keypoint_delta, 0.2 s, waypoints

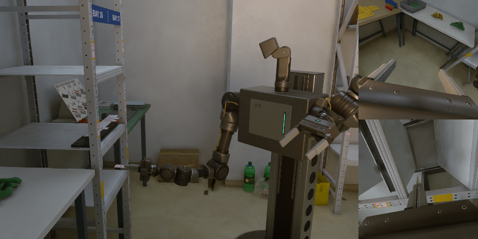R -266 629 1497, -99 -10 8, -10 100 1, 0. L 356 327 919, -77 58 -28, -34 0 94, 110. Base. Camera 1380, 0 25 97, 100 0 0

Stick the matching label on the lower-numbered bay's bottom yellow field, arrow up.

R494520467502487499501477499 L500500500 B500500500
